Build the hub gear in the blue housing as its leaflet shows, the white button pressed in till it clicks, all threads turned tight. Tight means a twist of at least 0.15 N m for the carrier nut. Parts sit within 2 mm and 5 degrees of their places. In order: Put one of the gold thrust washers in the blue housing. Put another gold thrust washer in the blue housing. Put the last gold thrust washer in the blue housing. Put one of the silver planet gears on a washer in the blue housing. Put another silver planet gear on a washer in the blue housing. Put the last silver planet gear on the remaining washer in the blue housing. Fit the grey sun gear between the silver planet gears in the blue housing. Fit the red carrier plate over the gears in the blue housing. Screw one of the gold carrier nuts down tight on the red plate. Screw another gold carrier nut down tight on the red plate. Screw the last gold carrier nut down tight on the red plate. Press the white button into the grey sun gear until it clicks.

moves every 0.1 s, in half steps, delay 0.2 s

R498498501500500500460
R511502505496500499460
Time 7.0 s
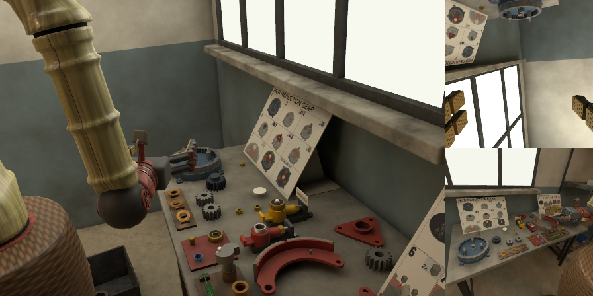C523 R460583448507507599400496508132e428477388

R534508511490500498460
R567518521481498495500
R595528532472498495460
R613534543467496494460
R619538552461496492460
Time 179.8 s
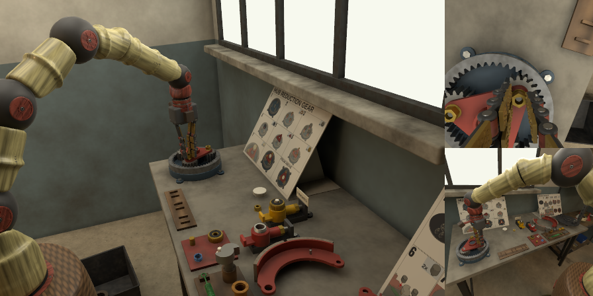C523 R459632559500600500408500460018e409520475

R499496498500582500509
R499494498500544500500
hold
hold
hold
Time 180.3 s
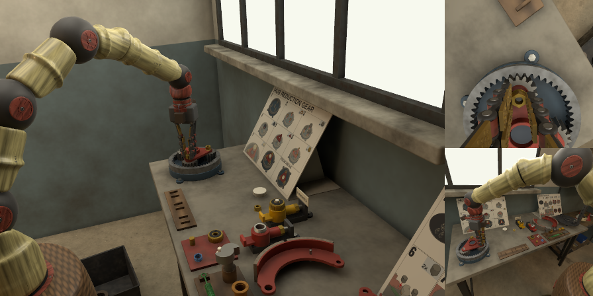C523 R459632559500600500405500530021e409520475

hold
hold
hold
R501492496500452500500
R501488496500404500500
R500486498502378500500
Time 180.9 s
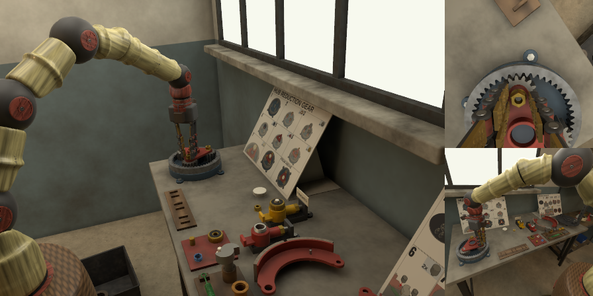C523 R459632558500600500402500521027e409520475

R499488498502376500500
R499490498500374500500
R499494498500374500500
R500496498500376500500
R501498496500376500500
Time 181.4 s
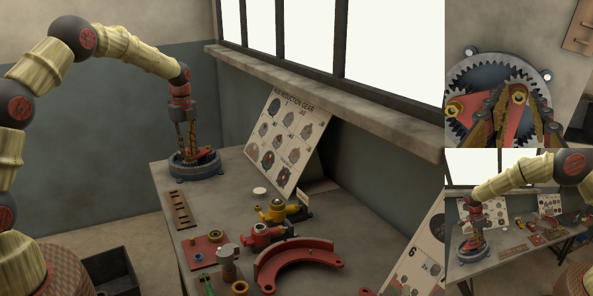C523 R459630559501600501436501424027e409519474

R501496496500374500500
R499496496500374500500
R499496498500376500500
R499496498500376500500
R500496498500376500500
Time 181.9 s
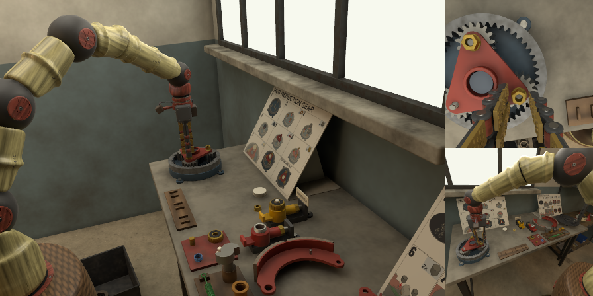C523 R459630558501600501537501407027e409519474

R501496496500374500500
R501496496500374500500
R499496498500374500500
R499496498500376500500
R499496498500376500500
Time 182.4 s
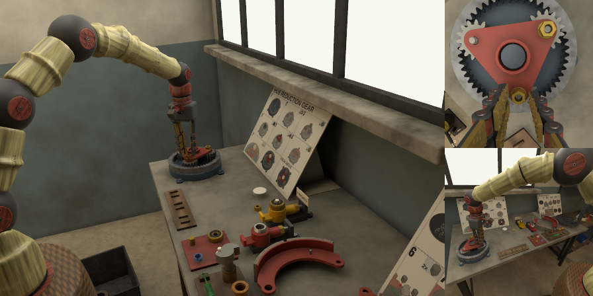C523 R459630559500600501599500490027e409519474

R501496496500376498500
R501496496500374498500
R499500498500374500500
R499504498500376500500
R500508498500376500500
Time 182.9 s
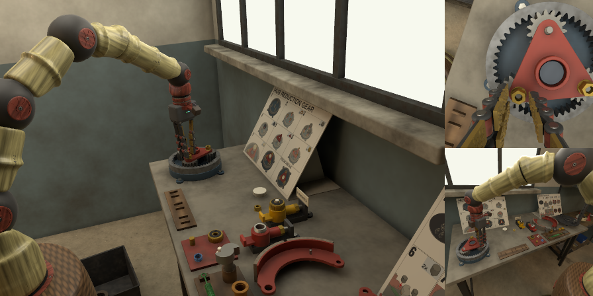C523 R459630558501600501556499583027e409519474

R501508496500382500481
R499504498500416500500
R499500498500458498500
R499496498500486498500
hold
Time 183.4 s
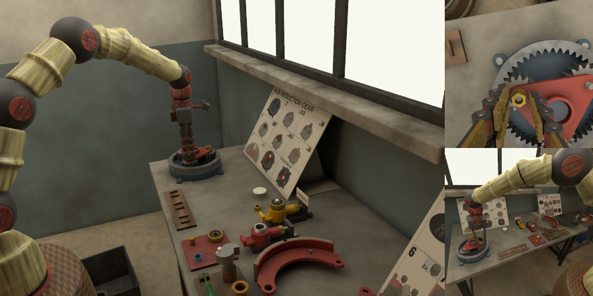C523 R459633559501600501478499598026e409520475

hold
hold
hold
hold
hold
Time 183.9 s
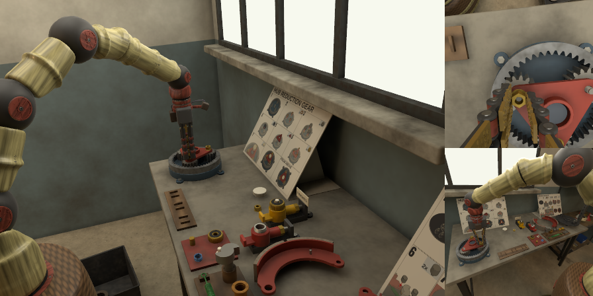C523 R459633559501600501477499597018e409520475

R500496498500548500500
R500496498502596500500
R500496498502624500500
R500496498502626500500
R500496498502626500500
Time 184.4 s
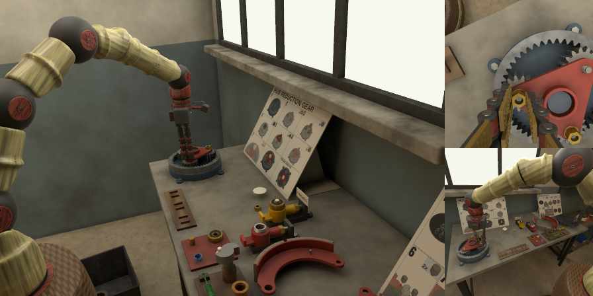C523 R459633558501600501528499596018e409520475

R500496498502624500500
R500496498502624500500
R500496498502626500500
R500496498502626499500
R500496498502626499500
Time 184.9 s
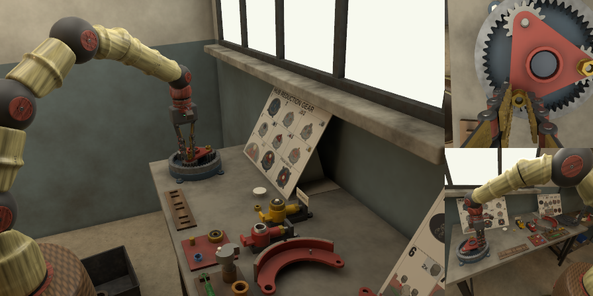C523 R459633558500600501598500520018e409520475

R500496498502624499500
R500496498502624499500
R500496498502624499500
R500496498500626500500
R500496498500626500500
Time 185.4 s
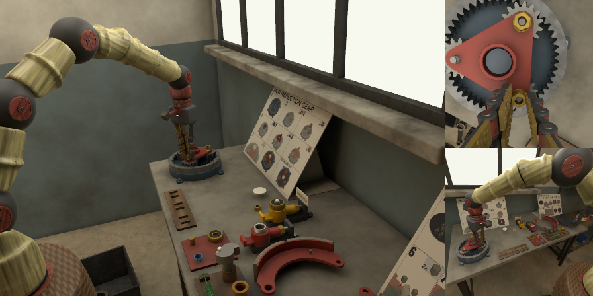C523 R459633558501600501564500423018e409520475

R500496498502626499500
R500496498502624499500
R500496498500624498500
R500496498500626500500
R500496498502626500500
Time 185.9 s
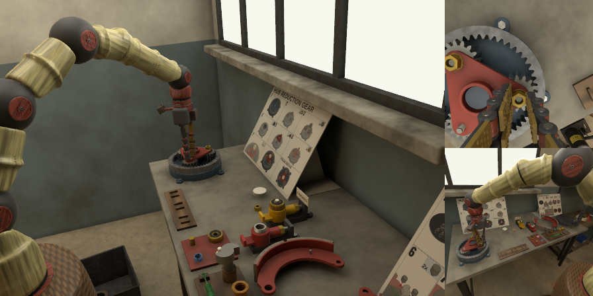C523 R459633559500600501462501408018e409521475

R500496498502626499500
R500496498500624498500
R500496498500624500500
R500496498500618498510
R500496498500584498509
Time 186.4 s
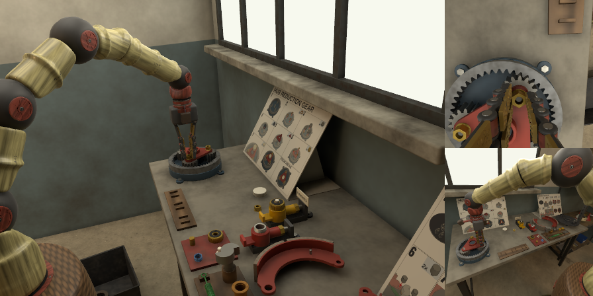C523 R459633559500600501400500491018e410521475

R500496498500542500500
R500494498500514500500
hold
R499496496
hold
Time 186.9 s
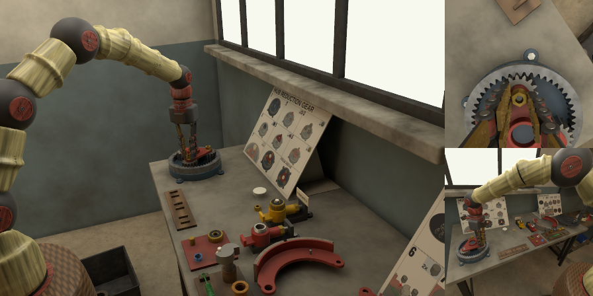C523 R459633559500600501405500531027e410521475

hold
hold
hold
R499492498500452500500
R499486498500404500500
R499482498502378500500
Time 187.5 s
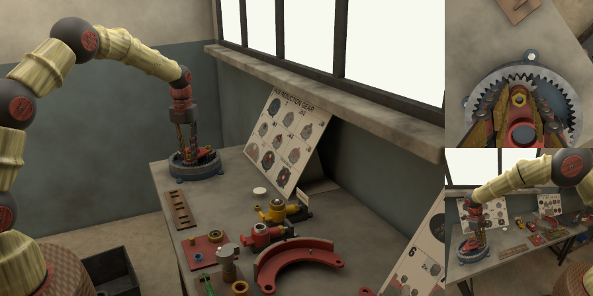C523 R459633559501600501402500521027e409520475

R499484496500376500500
R499490496500376500500
R499494498500376500500
R499496498500376500500
R499496496500376500500
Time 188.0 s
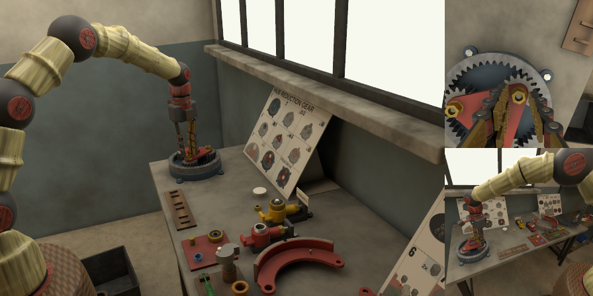C523 R459630559501600501435501424027e409519474

R499496496500376500500
R499496498500376500500
R500496498500376500500
R500496498500376500500
R501496496500376500500
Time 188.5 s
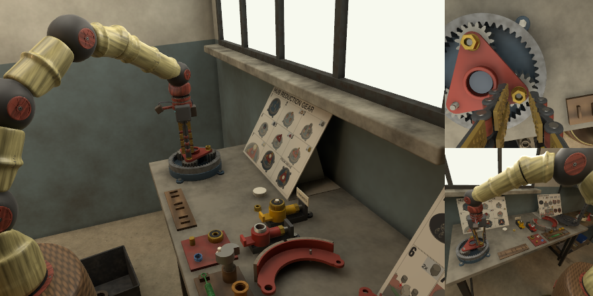C523 R458630559501600501536501407027e409519474

R499496496500376500500
R499496498500376500500
R499496498500376500500
R500496498500376500500
R501496496500376500500
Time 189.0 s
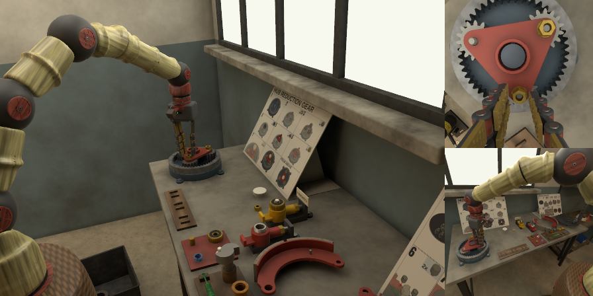C523 R458630559500600501599500487027e409519474

R501496496500376498500
R499498498500376498500
R499500498500376500500
R499504498500376500500
R500508498500376500500
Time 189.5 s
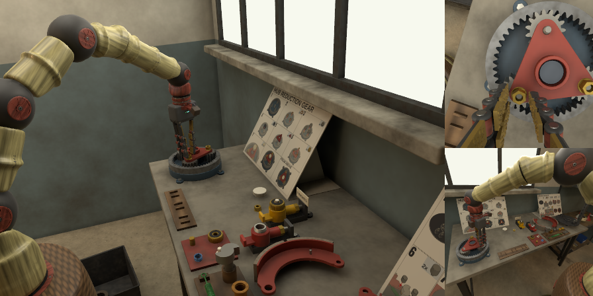C523 R458630558501600501558499581027e409519474

R499510498500384500481
R499506498500418500500
R499500496500458500500
hold
hold
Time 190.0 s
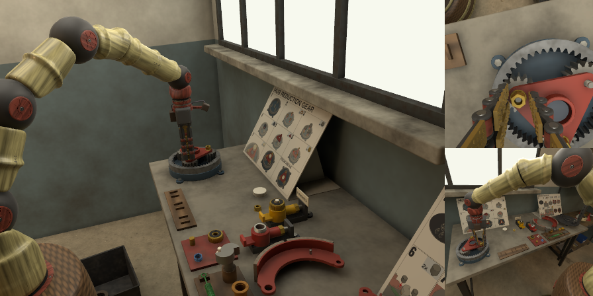C523 R458633559500600501482499598023e409520475

R500496498500500500500
hold
hold
hold
hold
